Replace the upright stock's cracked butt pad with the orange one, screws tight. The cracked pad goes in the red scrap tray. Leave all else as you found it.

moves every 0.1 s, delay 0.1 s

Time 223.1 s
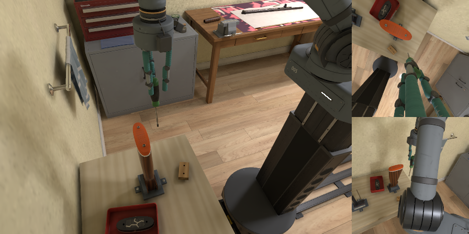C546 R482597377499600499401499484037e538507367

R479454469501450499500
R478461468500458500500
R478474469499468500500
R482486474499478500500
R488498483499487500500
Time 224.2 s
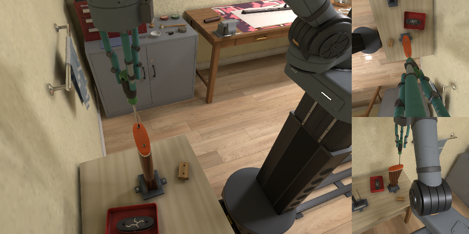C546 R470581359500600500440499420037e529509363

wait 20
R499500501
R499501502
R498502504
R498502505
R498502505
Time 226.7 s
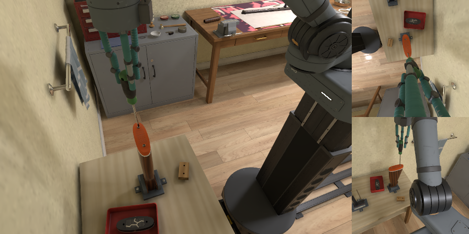C546 R469582360500600500440499420037e528509364

R499502504
R499503502
R500504500
R500505500
R500505500
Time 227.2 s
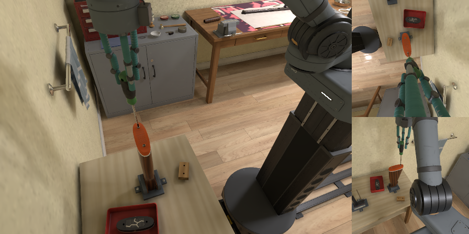C546 R469584362500600500440499420037e528510364

R500505500
R500500500
hold
hold
hold
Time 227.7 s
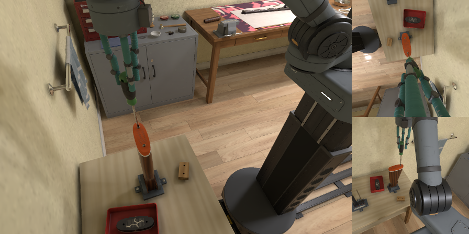C546 R469584361500600500440500420037e528510364

hold
hold
hold
R500502500501502500500
R500504500500506500500
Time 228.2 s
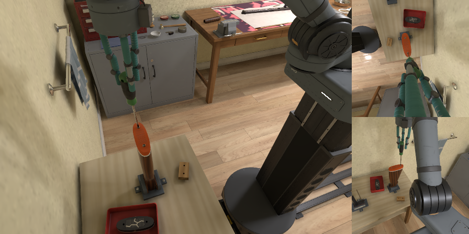C546 R469584361499600500439500421037e528510364

R500505500500520500500
R500506500500535500500
R499506499501543500500
R499506499501546499500
R499506499501547499500
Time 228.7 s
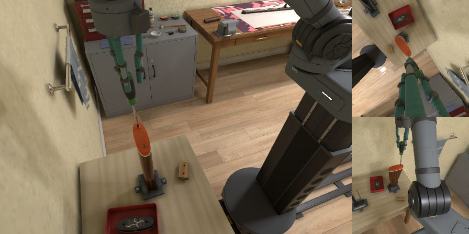C546 R469584361499600500404499471037e528511363

R499506500500547500500e500508495
R499506500500547500500e499510495
R499506499500547500500e499510495
R499506499501547500500e499509495
R499506499500547500500e497508497
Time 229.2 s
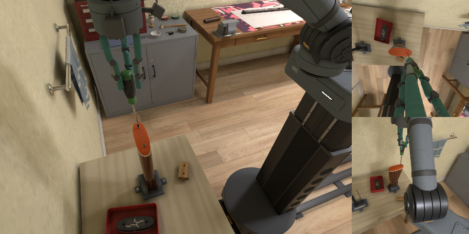C546 R469584361499600501417498555037e528515360

R499506500500547500500e498510497
R498506500500547500500
R498506499500547500500
R498506499500547500500
R498506499500547500500
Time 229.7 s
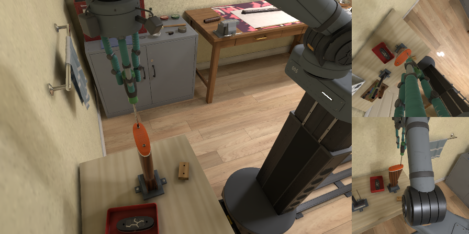C546 R469584361500600502489498599037e527519359

R498506500500547500500e497512499
R498505500500547501500e498513498
R498505500500548501500e497512499
R497505500500548501500e498513499
R497505500500548501500e498513499
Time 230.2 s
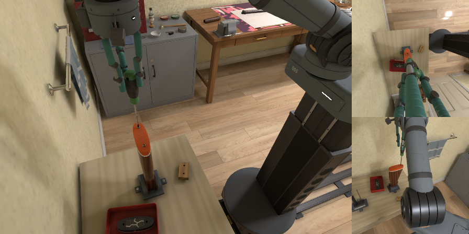C546 R469584361501600501569499572036e525524359

R498505500500548501500e498513499
R498505500500546501500
R498505500500535500500
R499505500500523500500
R499505500500518500500
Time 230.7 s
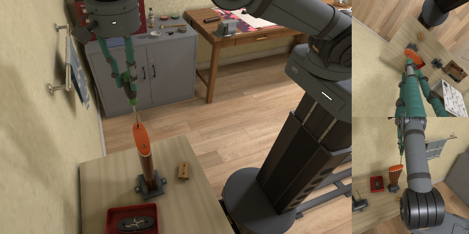C546 R468584361501600501599499512031e524528359

R499504500500517500500
R499504500500518500500
R499504500500518500500
R499501500500498500500
hold
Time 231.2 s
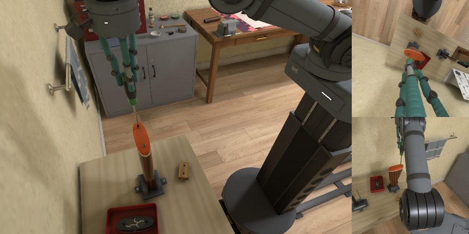C546 R468584361500600500600500494031e524529359

hold
hold
hold
R499497500500496500500
R499493500500491500500
R500491500500481500500
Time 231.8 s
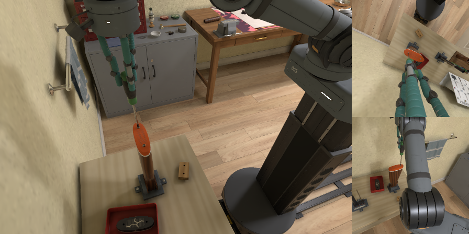C546 R468583361500600501600500503031e524527359

R501492498499471500500
R502494496499461500500
R503496493499453500500e506490497
R503497491500449500500
R503497490500448500500
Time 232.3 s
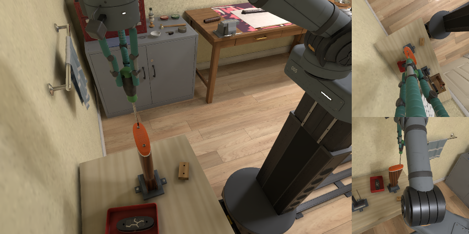C546 R469580359500600500570500571031e526521358

R504498490499447500500
R504499491499447500500
R504499491499447500500
R504499490500447499500e503493496
R503499490500447499500e503494497
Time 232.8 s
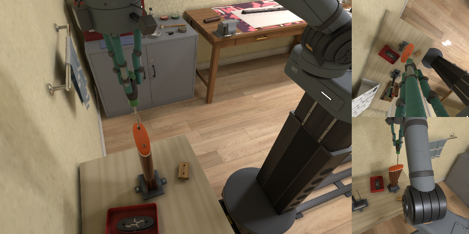C546 R471579353500600500478500597031e529514356

R503499490499447500500e504494497
R504500491499448500500e504492498
R505500491499448500500e504492498
R504500490500447500500
R503500490500447500500
